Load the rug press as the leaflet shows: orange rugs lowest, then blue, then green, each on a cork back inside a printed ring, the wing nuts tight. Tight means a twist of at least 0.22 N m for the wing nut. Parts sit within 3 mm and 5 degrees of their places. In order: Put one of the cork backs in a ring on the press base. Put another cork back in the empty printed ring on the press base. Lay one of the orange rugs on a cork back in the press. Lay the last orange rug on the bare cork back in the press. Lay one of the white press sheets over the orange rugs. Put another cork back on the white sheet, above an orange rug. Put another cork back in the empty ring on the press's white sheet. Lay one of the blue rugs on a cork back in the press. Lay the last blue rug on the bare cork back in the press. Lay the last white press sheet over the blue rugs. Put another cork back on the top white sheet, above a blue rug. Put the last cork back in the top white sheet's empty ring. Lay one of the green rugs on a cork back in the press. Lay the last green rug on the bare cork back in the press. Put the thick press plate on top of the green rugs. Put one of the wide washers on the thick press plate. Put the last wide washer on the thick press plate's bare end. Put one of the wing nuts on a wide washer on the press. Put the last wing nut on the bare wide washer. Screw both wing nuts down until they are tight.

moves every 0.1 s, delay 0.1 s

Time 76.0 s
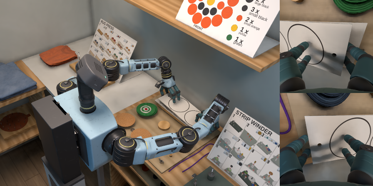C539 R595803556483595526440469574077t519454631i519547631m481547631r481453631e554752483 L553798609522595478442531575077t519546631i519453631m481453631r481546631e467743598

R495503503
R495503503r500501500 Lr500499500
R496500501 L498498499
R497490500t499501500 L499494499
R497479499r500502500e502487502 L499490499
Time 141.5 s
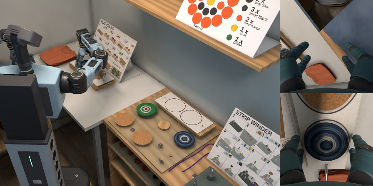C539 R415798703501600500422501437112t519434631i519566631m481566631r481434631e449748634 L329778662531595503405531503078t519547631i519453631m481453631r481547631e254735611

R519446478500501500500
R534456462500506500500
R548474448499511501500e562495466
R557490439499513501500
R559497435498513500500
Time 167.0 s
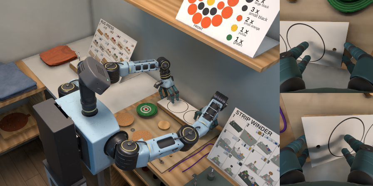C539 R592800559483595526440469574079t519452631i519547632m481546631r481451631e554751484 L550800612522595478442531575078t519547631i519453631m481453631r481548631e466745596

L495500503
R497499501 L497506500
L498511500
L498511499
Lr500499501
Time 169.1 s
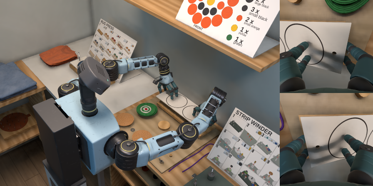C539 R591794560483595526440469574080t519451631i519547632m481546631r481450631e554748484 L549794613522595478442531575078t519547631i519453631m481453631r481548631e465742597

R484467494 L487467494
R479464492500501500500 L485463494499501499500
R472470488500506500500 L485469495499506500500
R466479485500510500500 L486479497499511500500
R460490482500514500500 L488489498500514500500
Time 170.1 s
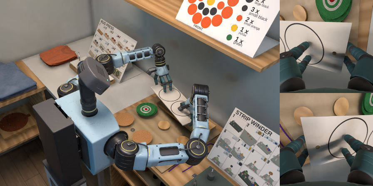C539 R568780551492595529459470586080t519451631i519547632m481546631r481450631e561750462 L541780612516595473461531587077t519548631i519454631m481454631r481548631e459737602

hold
hold
hold
B499502501
B496507506
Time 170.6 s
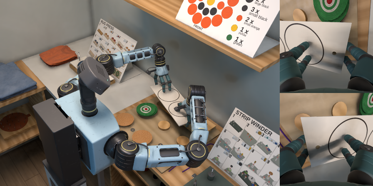C539 R566780550491595529461470587080t519451631i519547632m481546631r481450631e560750461 L540780612515595473463531588077t519547631i519454631m481454631r481548631e459737602

B491515513
B485524520
B480532526
B475539532
B472544538
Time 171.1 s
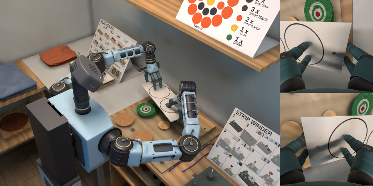C539 R549780563489595529456469584080t519451631i519547632m481546631r481450631e547750476 L519780622517595474458531585077t519547631i519454631m481454631r481548631e434736608

B468549542
B465553545
B463557548
B462559550
B461560551
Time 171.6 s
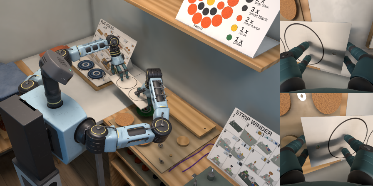C539 R504780588485595527443469576080t519451631i519547632m481546631r481450631e515750503 L465780642521595477444531577077t519547631i519454631m481454631r481548631e382736614

B461559550
B462557549
B464554546
B467551543
B471546539
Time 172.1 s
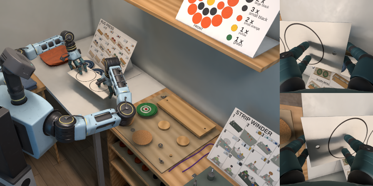C539 R455780606481595524431470566080t519451631i519547632m481546631r481450631e484750522 L407780653525595481433531567077t519547631i519454631m481454631r481548631e337736613

B475541535
B479534529
B483527522
L503498497500500500500 B488519515
B493511509
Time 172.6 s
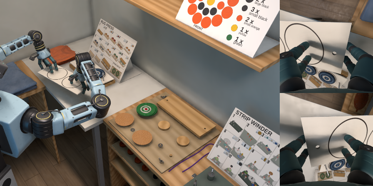C539 R418780614478595521423470557080t519451631i519547632m481546631r481450631e457750534 L365781655527595484425531558077t519547631i519454631m481454631r481548631e300737607

L503499498 B499504503
B507502497
B516504491
B524507487
B532509483
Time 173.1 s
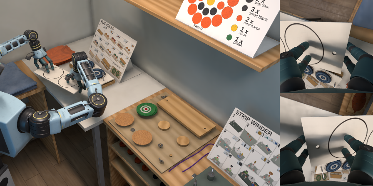C539 R416780617478595522424469557080t519451631i519547632m481546631r481450631e455750539 L363780659527595484425531559077t519547631i519454631m481454631r481548631e299737612

B538512480
B544514477
B549515474
B552515472
B554516472
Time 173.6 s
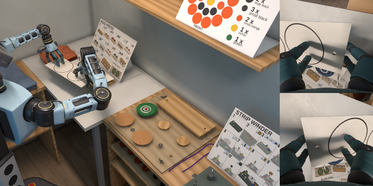C539 R427780634480595523429470563080t519451631i519547632m481546631r481450631e460750553 L378780680526595482430531564077t519547631i519454631m481454631r481548631e311737640

B555516472
B554516472
B551515473
B547514475
B541512478
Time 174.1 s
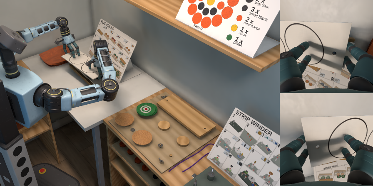C539 R442780652482595525435470569080t519451631i519547632m481546631r481450631e467750566 L398781702524595479436531571077t519547631i519454631m481454631r481548631e325737665

B535510481
B528508485
B521507490
B512504494
hold
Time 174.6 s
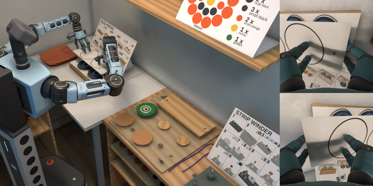C539 R454780664484595526439470574080t519451631i519547632m481546631r481450631e473750576 L413781716522595478441531575077t519547631i519454631m481454631r481548631e338736685

hold
hold
hold
hold
hold
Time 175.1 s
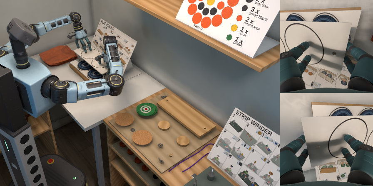C539 R454780663484595526440470574080t519451631i519547632m481546631r481450631e473750577 L413780716522595478441531575077t519547631i519454631m481454631r481548631e338737685

hold
hold
R492499500 L492498498
R484500501 L485499500
R476503502 L477502501
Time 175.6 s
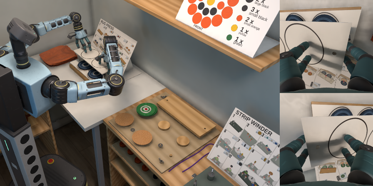C539 R453780664484595526440470574080t519451631i519547632m481546631r481450631e473751577 L412780716522595478441531575077t519547631i519454631m481454631r481548631e335737686

R473506503500500501500 L474505501
R478511502 L478510501
R486514501 L486513500
R493511500 L494510499
L498505498
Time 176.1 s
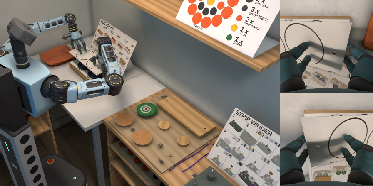C539 R445784665483595526440469574080t519451631i519547632m481546631r481450631e472753579 L404784717522595478441531575077t519547631i519454631m481454631r481548631e327739688

hold
hold
hold
R499502500 L500501498
R500504500 L501503499
R500507500 L501506499
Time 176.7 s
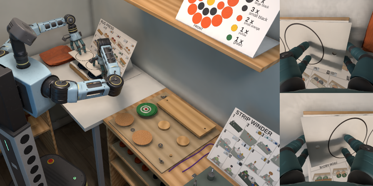C539 R445785665483595526440469574080t519451631i519547632m481546631r481450631e472754579 L403786717522595478441531575077t519547631i519454631m481454631r481548631e327739688

R500509499 L500508498
R499510499 L500509498
R499510499 L500509498
L500506498
L500503498
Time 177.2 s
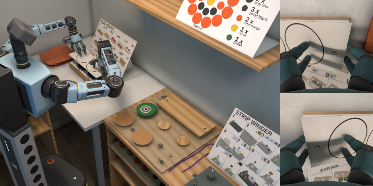C539 R445789665483595526440469574080t519451631i519547632m481546631r481450631e472755578 L404789718522595478441531575077t519547631i519454631m481454631r481548631e327741688

hold
hold
hold
R499508500 L500507498
R499516500 L500515498
R499521500 L500520498
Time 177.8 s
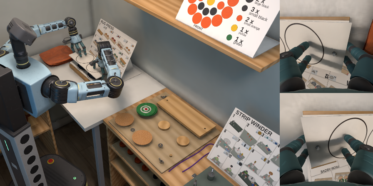C539 R445791665483595526440469574080t519451631i519547632m481546631r481450631e471756578 L404791717522595478441531575077t519547631i519454631m481454631r481548631e327742688

R500521499 L500521498
R500518499 L500517498
R500514499t500502500r500503500 L500513498t500498500r500498500
R501509497t500501500r500501500 L498509500t500499500r500499500
R503506495t500499500r500499500 L496506502t500501500i500499500m500499500r500501500
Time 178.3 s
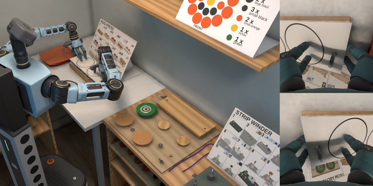C539 R445799665483595526440469574080t519451631i519547632m481546631r481450631e471760577 L404799718522595478441531575077t519547631i519454631m481454631r481548631e327745688

R505503491t500499500r500499500 L494503506t500503500i500497500m500497500r500503500
R507502490r500499500 L492501508
R506501492t500501500m500502500r500501500 L494500506t500502500i500497500m500497500r500501500
Ri500501500
Rm500503500 Lt500499500
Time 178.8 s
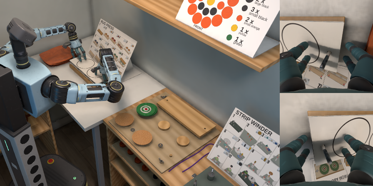C539 R447801662483595526440469574080t519451631i519547632m481547631r481450631e472760573 L402801720522595478441532575082t519550631i519452631m481452631r481550631e326746688

Ri500502500
L499499499
hold
hold
hold
R500500500
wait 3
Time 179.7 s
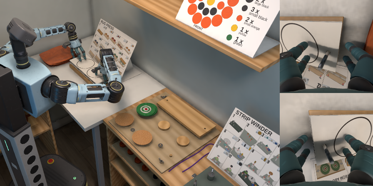C539 R447801662483595526440469574081t519451631i519549632m481549631r481450631e472760574 L401801720522595478441531575082t519549631i519451631m481451631r481550631e326746688

R500486499 L499488499
R500471497 L499474498
R504456489e506480496 L495458492
R508450477500501499500t500494500i500506499m500506499r500494500 L490451483t500498501i500501500m500501500r500497501
R515460462497505499500t500485500i500517499m500517499r500484500 L482457469500497500500i500502500m500502500
R520475450494510498500t500487501m500516500 L475468457500494500500t500499500i500501500m500501500r500498500
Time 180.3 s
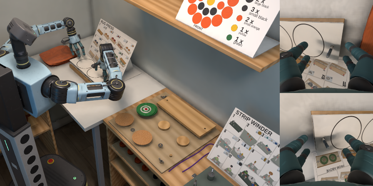C539 R449787658484595527440469574087t519449631i519551631m481551631r481448631e475753569 L400787717523595478441531575081t519548631i519451631m481451631r481549631e320740689

R525489442492512498500t500490500m500512500 L469481448499492500500t500499500i500501500m500501500r500498500
R527496438492512498500t500495500i500505500r500495500 L466489444499492501500t500499500i500501500m500501500
R528499436492512498500 L465494443498492501500r500499500
R528500435492512498500 L466495442498493501500r500501500
R528500435492511498500 L466495442498493500500e456497487
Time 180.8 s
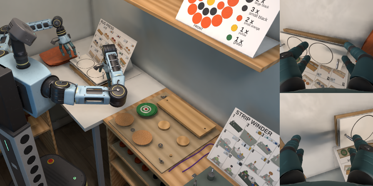C539 R460782633491598520453478586112t519434631i519566631m481566631r481434631e478750547 L386780696525595482433530568078t519547631i519453631m481453631r481547631e297739687

R528500435492511498500 L466495442499493500500
R527500435492511498500 L466495443499493500500
R527500435492511498500 L467496445498493501500
R528500435492511498500 L471496453498494501500
R528500435492512498500 L478497463498496501500
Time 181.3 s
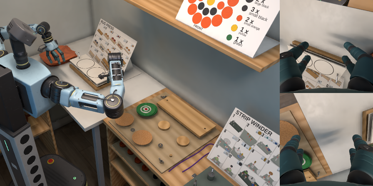C539 R472782605496599511468488594112t519434631i519566631m481566631r481434631e472744522 L372778672527595485426531560077t519547631i519453631m481453631r481547631e281738680

R527502437491513498500 L486499477
R525508441491513498500 L493500489499499501500
R521524451493510498500
R516540462
R509545477
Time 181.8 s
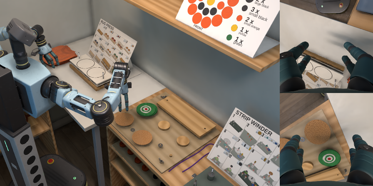C539 R483787580500600501484499599112t519434631i519566631m481566631r481434631e461737506 L368777664527595485424531557077t519547631i519453631m481453631r481547631e278738678

R503540488
R500526496
hold
hold
hold
